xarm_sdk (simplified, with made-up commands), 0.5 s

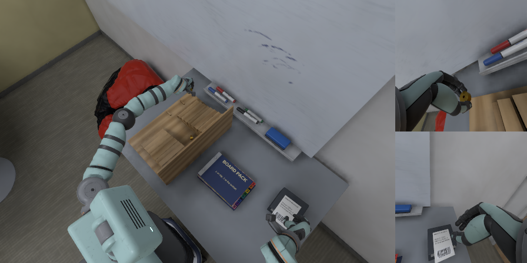R 548 -300 1035, 32 39 -87, 77 -64 0, 13, tips 12 26 104, 18 52 105, 3 52 105. L 756 445 832, 4 2 -100, -86 -50 -5, 18, tips 13 -25 104, 20 -56 105, 5 -55 105. Base. Camera 307 -203 1872, 26 37 -89, 72 -69 -8
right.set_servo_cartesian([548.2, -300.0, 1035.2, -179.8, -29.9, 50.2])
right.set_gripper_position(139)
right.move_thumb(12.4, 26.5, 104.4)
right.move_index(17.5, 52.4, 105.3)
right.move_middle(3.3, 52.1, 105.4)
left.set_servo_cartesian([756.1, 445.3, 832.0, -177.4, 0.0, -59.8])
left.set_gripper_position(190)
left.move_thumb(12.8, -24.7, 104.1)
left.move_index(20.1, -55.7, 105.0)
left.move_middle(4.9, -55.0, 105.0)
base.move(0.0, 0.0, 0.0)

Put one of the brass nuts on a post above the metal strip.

right.set_servo_cartesian([548.3, -300.0, 1035.1, -179.8, -29.9, 50.2])
right.set_gripper_position(136)
right.move_thumb(12.5, 26.8, 104.0)
right.move_index(17.5, 52.6, 105.3)
right.move_middle(3.3, 52.3, 105.1)
left.set_servo_cartesian([755.9, 444.8, 953.2, -177.5, 0.0, -59.8])
left.set_gripper_position(32)
left.move_thumb(13.8, -36.1, 100.7)
left.move_index(19.0, -48.8, 103.2)
left.move_middle(4.6, -49.4, 103.2)
base.move(0.1, 0.2, 0.0)
